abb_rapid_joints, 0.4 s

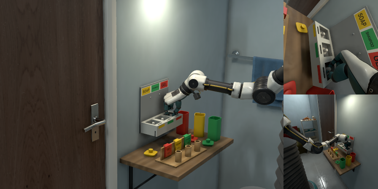R joints 25 31 70 27 -55 -31, 561 -508 122, 9 -33 -94, 97 24 1, 2, tips 15 33 124, 16 57 125, 7 45 63, -10 43 56, -22 42 51. Torso joints 452. Base. Camera 523 1442 753, 9 -96 -26, -100 -9 1
MoveAbsJ [25.2,30.6,69.6,27.3,-55.3,-30.9], vmax, fine, tool0;
g_MoveTo 2.1;
Set_thumb [15.4,33.5,123.9];
Set_index [16.0,56.5,125.1];
Set_middle [6.8,44.7,63.2];
Set_ring [-10.0,43.1,55.8];
Set_little [-21.8,41.5,51.3];
Set_torso [451.6];
Set_base [0.0,0.0,0.0];

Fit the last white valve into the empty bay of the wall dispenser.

MoveAbsJ [25.3,31.0,70.7,27.4,-56.4,-30.4], vmax, fine, tool0;
g_MoveTo 7.7;
Set_thumb [15.4,29.0,124.0];
Set_index [15.3,61.2,125.5];
Set_middle [6.8,44.6,63.0];
Set_ring [-10.2,43.5,55.6];
Set_little [-21.1,40.7,52.1];
Set_base [0.1,-0.1,0.0];
